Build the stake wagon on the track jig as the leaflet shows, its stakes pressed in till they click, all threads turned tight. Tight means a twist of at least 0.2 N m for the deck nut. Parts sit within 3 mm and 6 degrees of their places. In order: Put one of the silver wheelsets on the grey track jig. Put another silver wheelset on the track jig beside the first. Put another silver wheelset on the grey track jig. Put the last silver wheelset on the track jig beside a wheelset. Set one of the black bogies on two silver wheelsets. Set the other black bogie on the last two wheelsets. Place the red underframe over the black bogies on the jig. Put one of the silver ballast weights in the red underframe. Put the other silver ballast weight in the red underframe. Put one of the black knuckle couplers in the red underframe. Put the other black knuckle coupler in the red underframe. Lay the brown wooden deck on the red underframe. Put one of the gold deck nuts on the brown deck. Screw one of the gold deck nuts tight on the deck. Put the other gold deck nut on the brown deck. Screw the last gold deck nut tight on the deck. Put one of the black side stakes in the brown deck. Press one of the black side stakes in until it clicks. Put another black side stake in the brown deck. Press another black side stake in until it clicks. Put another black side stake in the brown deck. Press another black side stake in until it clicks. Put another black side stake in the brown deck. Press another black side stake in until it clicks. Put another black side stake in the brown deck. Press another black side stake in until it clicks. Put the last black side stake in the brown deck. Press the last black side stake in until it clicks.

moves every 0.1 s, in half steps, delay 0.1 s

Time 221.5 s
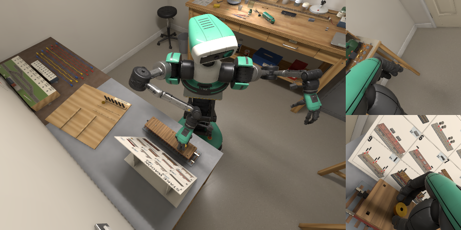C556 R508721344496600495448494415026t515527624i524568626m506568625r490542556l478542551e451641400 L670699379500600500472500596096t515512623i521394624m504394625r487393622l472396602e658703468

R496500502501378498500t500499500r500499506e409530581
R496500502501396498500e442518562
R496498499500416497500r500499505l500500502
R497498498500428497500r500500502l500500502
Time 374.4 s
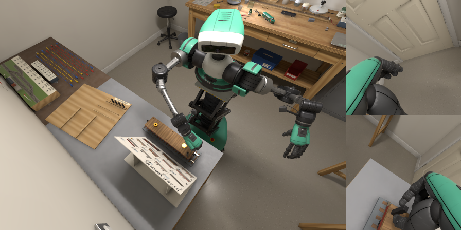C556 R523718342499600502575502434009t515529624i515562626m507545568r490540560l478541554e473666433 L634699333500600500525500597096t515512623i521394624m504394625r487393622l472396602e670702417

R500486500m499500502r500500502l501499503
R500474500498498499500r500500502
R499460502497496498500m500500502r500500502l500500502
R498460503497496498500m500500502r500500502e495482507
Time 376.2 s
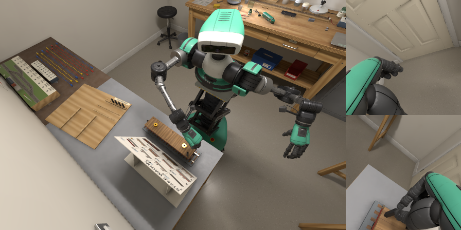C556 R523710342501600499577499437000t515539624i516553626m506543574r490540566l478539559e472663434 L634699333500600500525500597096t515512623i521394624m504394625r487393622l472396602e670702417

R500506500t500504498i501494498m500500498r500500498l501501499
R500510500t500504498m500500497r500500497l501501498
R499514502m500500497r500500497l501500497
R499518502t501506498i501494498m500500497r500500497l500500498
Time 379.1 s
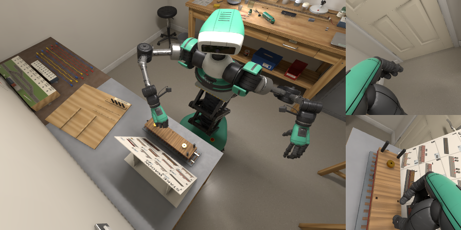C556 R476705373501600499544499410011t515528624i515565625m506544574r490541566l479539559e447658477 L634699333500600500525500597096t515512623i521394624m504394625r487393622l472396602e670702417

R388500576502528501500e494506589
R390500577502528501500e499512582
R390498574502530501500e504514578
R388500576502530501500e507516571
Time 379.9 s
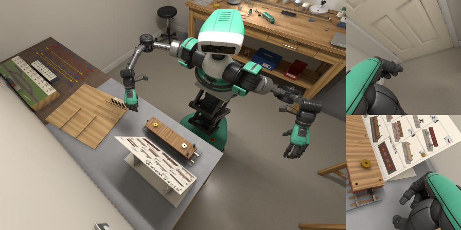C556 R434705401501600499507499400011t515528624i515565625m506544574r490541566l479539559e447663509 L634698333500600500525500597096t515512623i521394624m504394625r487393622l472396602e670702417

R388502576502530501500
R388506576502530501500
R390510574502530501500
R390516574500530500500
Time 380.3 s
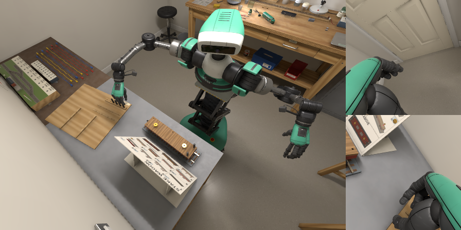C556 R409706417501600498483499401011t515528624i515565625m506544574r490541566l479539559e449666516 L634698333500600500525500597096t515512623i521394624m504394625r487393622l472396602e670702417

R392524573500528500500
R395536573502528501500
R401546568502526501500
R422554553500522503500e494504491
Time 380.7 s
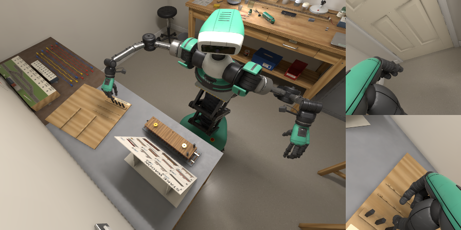C556 R387710432501600498464499407011t515528624i515565625m506544574r490541566l479539559e450668518 L634698333500600500525500597096t515512623i521394624m504394625r487393622l472396602e670702417

R446554535500516503500
R470540518
R487526508
R497510500
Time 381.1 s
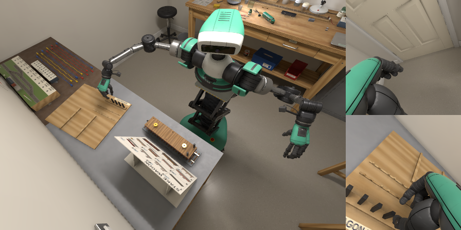C556 R375720440501600499453499412011t515528624i515565625m506544574r490541566l479539559e449669516 L633698333500600500525500597096t515512623i521394624m504394625r487393622l472396602e670702417

hold
hold
R500500500
hold
R500504500
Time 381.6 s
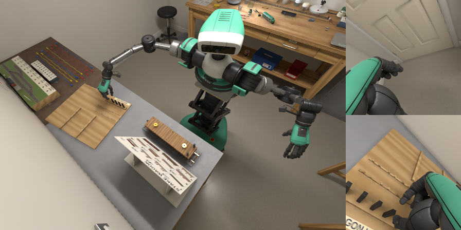C556 R374722440500600499453499411011t515528624i515565625m506544574r490541566l479539559e449670516 L634698333500600500525500597096t515512623i521394624m504394625r487393622l472396602e670702417

R501512498498502499500
R501524498
R502536501
R499540502500502500500
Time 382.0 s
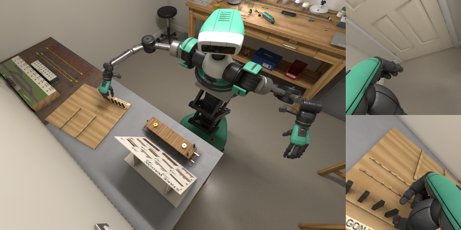C556 R374724440501600498453499412011t515528624i515565625m506544574r490541566l479539559e449670516 L634699333500600500525500597096t515512623i521394624m504394625r487393622l472396602e670702417

R499542502
R500532500
R502520501
R502508501
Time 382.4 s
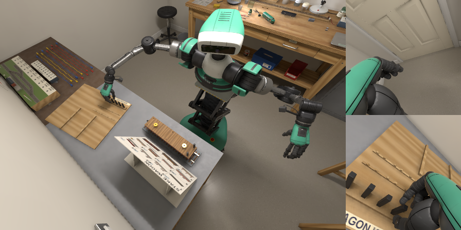C556 R374732440501600498452499412011t515528624i515565625m506544574r490541566l479539559e448672515 L634698333500600500525500597096t515512623i521394624m504394625r487393622l472396602e670702417

R500504500
hold
hold
hold
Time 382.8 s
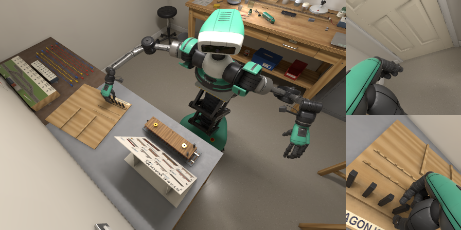C556 R374733440501600498452499412011t515528624i515565625m506544574r490541566l479539559e448672515 L634698333500600500525500597096t515512623i521394624m504394625r487393622l472396602e670702417

Rt500503500i500498500
Rt500505500i500496500
Rt500505500i500496500
Rt500505500i500496500
Rt500504500i500496500
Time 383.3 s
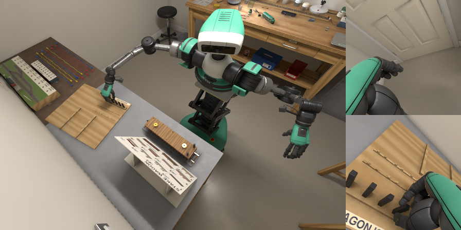C556 R374733440501600498452499412005t515533624i515561625m506543574r490541566l479539559e448672515 L634698333500600500525500597096t515512623i521394624m504394625r487393622l472396602e670702417

Rt500504500i500496500
Rt500504500i500495500
Ri501495500
Rt501504499i501496499r500500499
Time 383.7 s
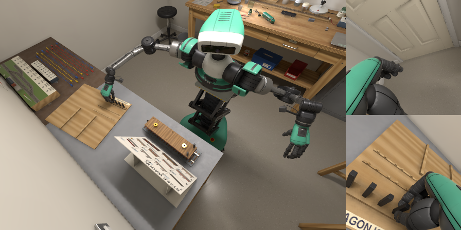C556 R374733440501600498452499412000t515536625i516558626m506544574r490541566l479539559e448672515 L634698333500600500525500597096t515512623i521394624m504394625r487393622l472396602e670702417

Rt501508497i501492497m500500498r500500497l500501498
R500498500t502512495i502489495m500500497l501500497
R500482500t501511496m500500497r500500497l501500497
R500462500t501512496i502488496m500500497r500500497l501500497
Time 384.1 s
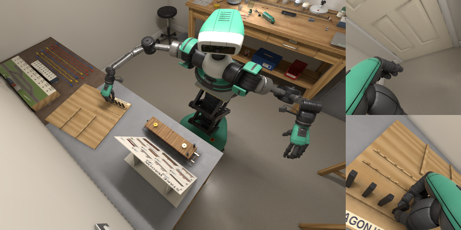C556 R374733440501600498452499412000t515537624i516556625m506544572r490541564l479539557e448672515 L633698333500600500525500597096t515512623i521394624m504394625r487393622l472396602e670702417

R501434498m500500497r500500497
R505412496m500500497r500500497l500500498
R519404484m500500497r500501497l500500498
R539414469500502500500e503476510
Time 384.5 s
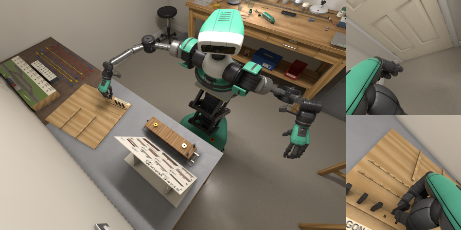C556 R375719440500600498452498412000t515537624i516556626m506544568r490540560l479539554e449670516 L633698333500600500525500597096t515512623i521394624m504394625r487393622l472396602e670702417

R568448445500504500500m500500497r500501497l500501498
R592478425500504500500
R606498415501504498500m500500497r500501498l500501499
R607498414501506498500
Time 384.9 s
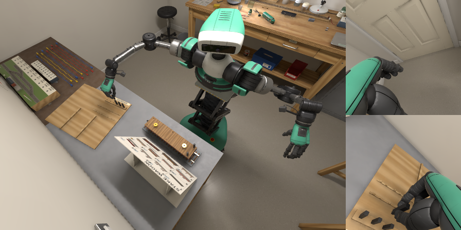C556 R389710428500600498450498413000t515537624i516556626m507544565r490541557l479540552e450667519 L634698333500600500525500597096t515512623i521394624m504394625r487393622l472396602e670701417

R607500414e491488481
R607500414498504499500m500501499r499501499l500501499e490482473
R607498414498506499500
R609498415500506497500
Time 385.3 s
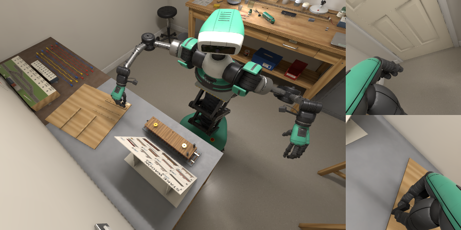C556 R408710414500600499447499415000t515537624i516556626m507544563r490542556l478541551e449665515 L634699333500600500525500597096t515512623i521394624m504394625r487393622l472396602e670702417

R609500415501506498500
R606500415500506500500e487476428
R607498414498506499500e493470419
R607498414498504499500e496470412
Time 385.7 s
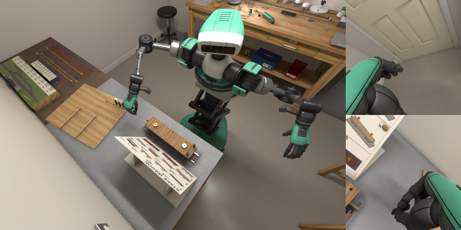C556 R432710395501600499443499418000t515537624i516556626m507545563r489543556l478541551e446661503 L633698333500600500525500597096t515512623i521394624m504394625r487393622l472396602e670702417

R609498415498504499500e503472402
R607500417500506500500e508476398
R606498415500506500500e518476391
R606500415500506500500e527480385
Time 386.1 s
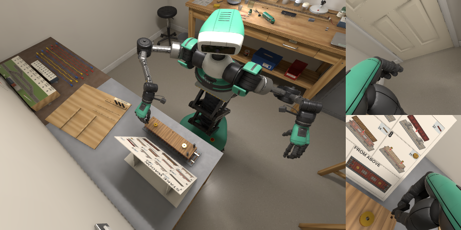C556 R454710378501600499440500420000t515537624i516556626m507545563r489543556l478541551e446656485 L634699333500600500525500597096t515512623i521394624m504394625r487393622l472396602e670702417

R606498415498506499500e536484386
R603500419e543488391
R586506433498504499500
R562510450
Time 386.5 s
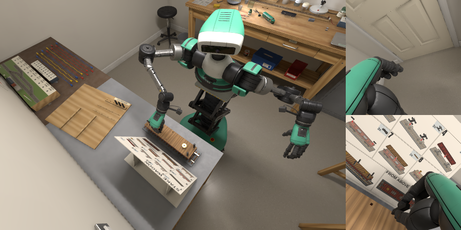C556 R475711361501600499437500422000t515537624i516556626m507545563r489543556l478541551e453652462 L634699333500600500525500597096t515512623i521394624m504394625r487393622l472396602e670702417

R533514474500502500500
R511516491
R500512500
hold
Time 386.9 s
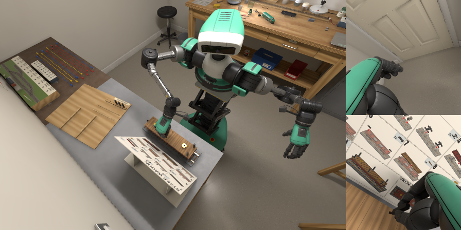C556 R481714357501600499436500423000t515537624i516556626m507545563r489543556l478541551e458653453 L634699333500600500525500597096t515512623i521394624m504394625r487393622l472396602e670702417

R499500502
hold
hold
R501500498501502506500
R502502497505504511500
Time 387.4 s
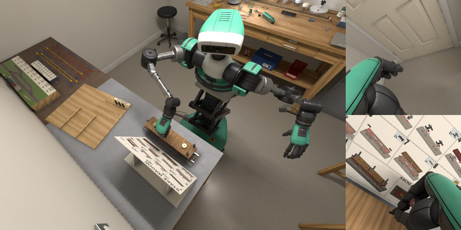C556 R481714357501600499436500423000t515537624i516556626m507545563r489543556l478541551e458654453 L634699333500600500525500597096t515512623i521394624m504394625r487393622l472396602e670702417

R506506492507506517500
R507510490509506521500
R505512493509504516500
R502512497504502508500
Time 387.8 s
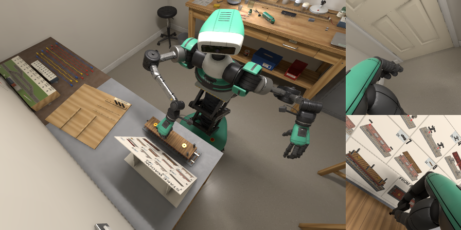C556 R481715356491600503434497425000t515537624i516556626m507545563r489543556l478541551e462652448 L634698333500600500525500597096t515512623i521394624m504394625r487393622l472396602e670702417

hold
hold
hold
hold
R500500500500500503500
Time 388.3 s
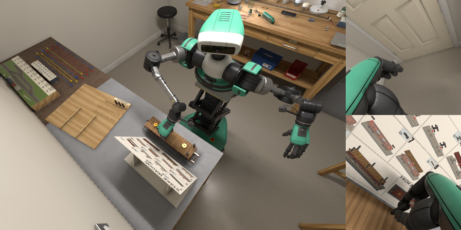C556 R481717355488599505433496426000t515537624i516556626m507545563r489543556l478541551e463653446 L633698333500600500525500597096t515512623i521394624m504394625r487393622l472396602e670702417

Rt503512497
R502504501
R502508501
R502510501
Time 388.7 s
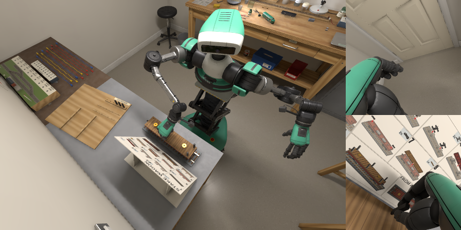C556 R481717355486599506433495426000t516537625i516556626m507545563r489543556l478541551e464653446 L634699333500600500525500597096t515512623i521394624m504394625r487393622l472396602e670702417

R500506500
hold
R500502500
hold
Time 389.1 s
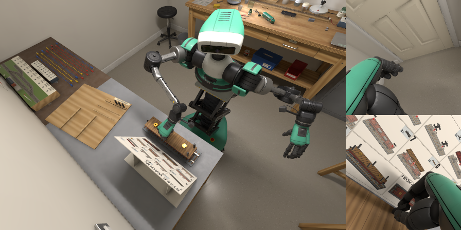C556 R481718355486599506433495426000t515537625i516556626m507545563r489543556l478541551e463653445 L633698333500600500525500597096t515512623i521394624m504394625r487393622l472396602e670702417

hold
hold
Rt501506498i501494498
Rt500499500i500499500
Ri500501500
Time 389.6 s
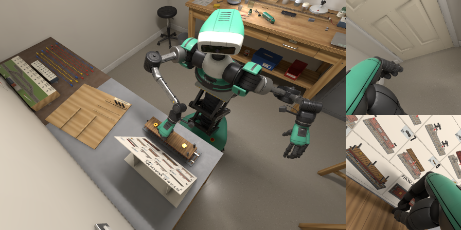C556 R481718355487599506433495426000t515537625i516556626m507545563r489543556l478541551e463653445 L634698333500600500525500597096t515512623i521394624m504394625r487393622l472396602e670702417

Rt501499500i500502500
Rt501498500i500502500
R500500500t501497500i500503500
Rt500496500i499503500m500500501
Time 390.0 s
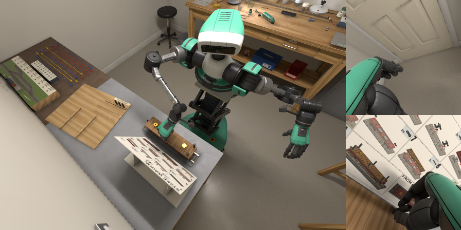C556 R481718355487599506433495426002t515535625i516559626m507545563r489543556l478541551e463654445 L634699333500600500525500597096t515512623i521394624m504394625r487393622l472396602e670702417

Rt500498500m500501504r500499502l500499501
Rm500500505r500498506l501498505
Rm500499504r500499505l501499504
R500496500m500497505l501499506
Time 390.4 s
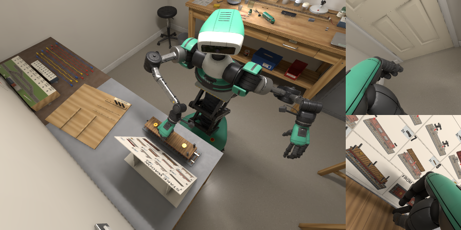C556 R481719355487599506433495426007t515532625i515562626m507545566r490541558l478540553e463654445 L634698333500600500525500597096t515512623i521394624m504394625r487393622l472396602e670702417

R500488500m500498505r501498503e503486502
R500478500r501498504l500499504e501486506
R499468502498500499500l500500502e499484509
R496468502497498493500m499501502
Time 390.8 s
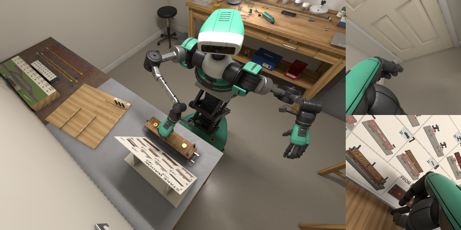C556 R481716355486599506433495426005t515532625i515562626m507543572r490539564l479539559e464652446 L634698333500600500525500597096t515512623i521394624m504394625r487393622l472396602e670702417

R493472503495496487500r500501501
R493482503495496482500
R493488503494496484500
R494490501496496488500
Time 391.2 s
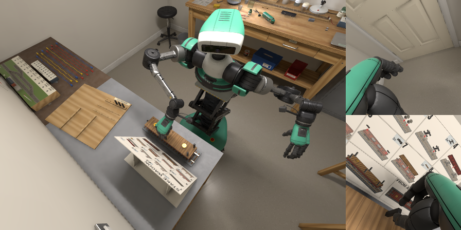C556 R481711356494600503435498424006t515532625i515562626m506543574r491540565l478539560e461651450 L634699333500600500525500597096t515512623i521394624m504394625r487393622l472396602e670702417

R497494500497498493500
R497496500498498496500
hold
hold
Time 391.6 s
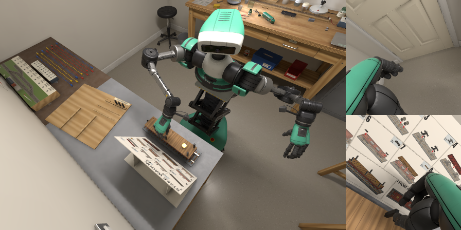C556 R480710356500600501436500423006t515532625i515562626m506544574r491540566l478539560e459652452 L634698333500600500525500597096t515512623i521394624m504394625r487393622l472396602e670702417

hold
Rt500507500i501493500
hold
Rt500507499i501492499
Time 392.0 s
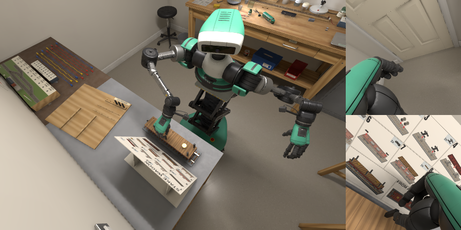C556 R480710356500600500436500423001t515535625i516558626m506544574r491540566l478539560e459652452 L634699333500600500525500597096t515512623i521394624m504394625r487393622l472396602e670702417

Rt500506499i501494499
Rt500504499i501495499
R500502503t500507497i501492497m501500498r499500498l501500498
R499504504t500507498m501500497r500500497
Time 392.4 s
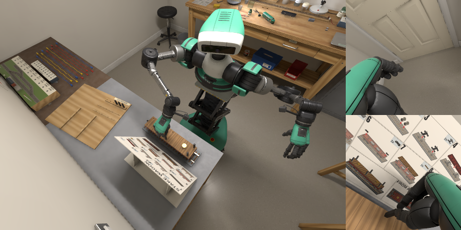C556 R480710356500600500436500423000t515540624i517552626m506544574r491540566l478539560e459652452 L634699333500600500525500597096t515512623i521394624m504394625r487393622l472396602e670702417

R499510504t500504499i501496499m500500497r500500497l501500497
R499514502m500500497r500500497
R500520500t500506498i501494498m500500497r500501498l500501498
R500522500t501510496i502490496m500500497r500501498l500501498
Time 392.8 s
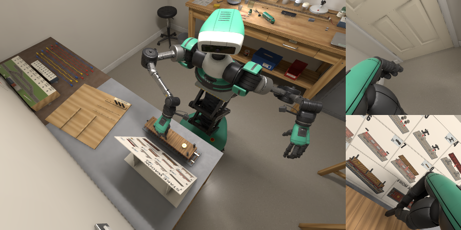C556 R480711356500600500436500423000t515541624i517551626m506544570r490540562l479539556e458653453 L634698333500600500525500597096t515512623i521394624m504394625r487393622l472396602e670702417

R502522501501500498500t501512496i502489496m500500497r500501497l500500498
R500516503m500500497l500500498
R502506501m500500497r499501497l500501498
R502500501m500500497l500501498
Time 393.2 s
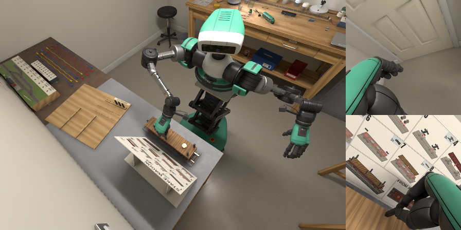C556 R480711356500600499436499423000t515541624i518551625m506544566r490541559l479540554e458653453 L634698334500600499525500597096t515512623i521394624m504394625r487393622l472396602e670702417

R501494498m500501498r500501498l500501498
R500490500m500501498
Rr500501499l500501499
Ri501488495
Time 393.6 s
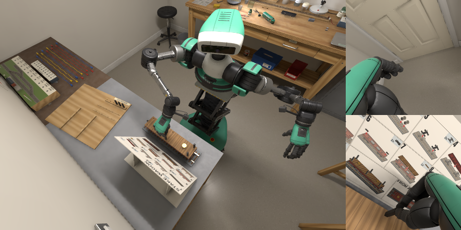C556 R480710356501600500436500423000t515542624i518551626m506545563r490542557l478541552e458653453 L634699333500600500525500597096t515512623i521394624m504394625r487393622l472396602e670702417

hold
hold
R494488505t501509497i501491497m500500501
R482476515t501501499i500500499m500499505r500499502l500500502e492486519
R459474535500498500500t500491500i498511500m500498508r500498507l501497505e481486545
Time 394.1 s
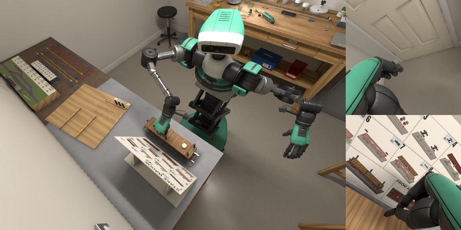C556 R480709356501600500436500423000t515541624i517551626m506545563r490543556l478542551e458652453 L634699333500600500525500597096t515512623i521394624m504394625r487393622l472396602e670702417

R434482556500496500500t500487500i498516501m500500506r500498509l501497507e466492574
R411492574500494500500t500489500i499512500m500501504r500499506
R398492583500494500500m500501503r500499503l500500503
R395502587500494500500r500500502
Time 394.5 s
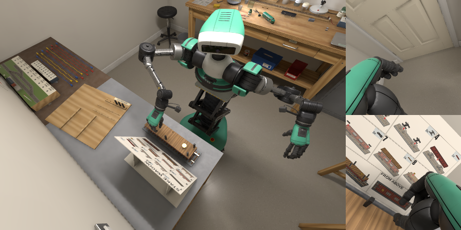C556 R470706364500600500438500422007t515532624i515563626m506544570r490540564l479539557e452651466 L634699333500600500525500597096t515512623i521394624m504394625r487393622l472396602e670702417

R395500587500494500500m500500502r500500501e476520610
R395500587500494500500i499500500e485522609
R394500589500494500500m500499501e494524603
R394500589500494500500e500526598
